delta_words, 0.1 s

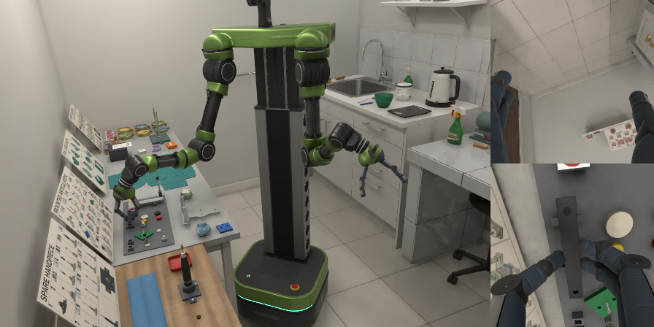R -571 858 1492, 0 100 0, 96 0 27, 13, tips 0 -16 145, 12 15 147, -12 14 147. L 435 675 1261, 24 79 -56, 95 -31 -2, 126, tips 0 75 145, 12 -74 147, -12 -74 147. Base. Camera 1705, -3 40 92, 100 8 0

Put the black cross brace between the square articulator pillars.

R right 38 up 43 away 3 tipaway 0 close 13t500511496i500491497m500491497 L right 0i500500500m500500500 B500500500
